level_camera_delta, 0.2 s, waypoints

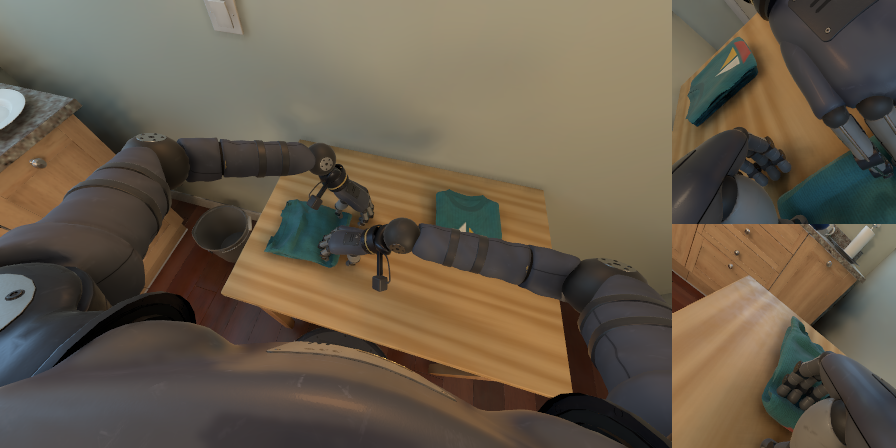R 5 633 249, -12 99 3, -95 -13 27, 45, tips 15 17 125, 21 77 125, 4 77 125, -13 77 122, -27 79 110. L 43 634 378, -8 100 3, -96 -9 27, 46, tips 15 -16 124, 21 -77 125, 4 -77 125, -13 -77 121, -27 -79 109. Camera 1432, 0 87 49, 100 0 0

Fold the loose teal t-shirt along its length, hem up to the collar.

R501503500500500500497t500502500i500498500m500498500r500498500l500500500 L499502500500500500496t499497500i500501500m500502500r500501500l500500500
